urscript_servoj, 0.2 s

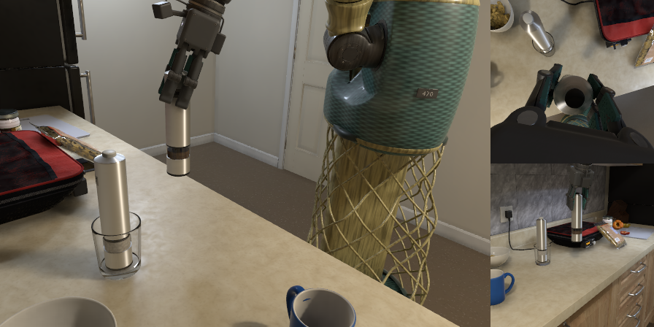R joints 157 11 -35 110 -17 -30 53, 591 -657 289, 9 -34 -94, -97 -25 0, 46. Torso joints 721. Camera 1273 -526 434, -93 1 -38, -1 100 5
servoj([2.7482, 0.1859, -0.6185, 1.9253, -0.2921, -0.5299, 0.9236])
rq_move(150)
set_torso([0.721])

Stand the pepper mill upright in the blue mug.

servoj([2.7428, 0.1880, -0.5367, 1.8972, -0.3226, -0.5337, 0.9044])
rq_move(173)
